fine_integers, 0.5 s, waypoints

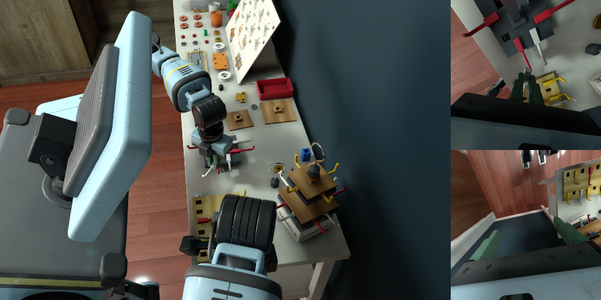R 388 -189 1182, 0 0 -100, 0 100 0, 110. L 371 285 948, 0 0 -100, 78 -62 0, 11. Base. Camera 342 -451 1837, 6 66 -75, 99 -13 -3
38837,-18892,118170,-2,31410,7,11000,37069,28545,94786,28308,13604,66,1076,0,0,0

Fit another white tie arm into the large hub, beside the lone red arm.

38836,-18890,118173,-1,31409,1,11000,35897,34259,94771,31057,4492,76,0,-5,21,1
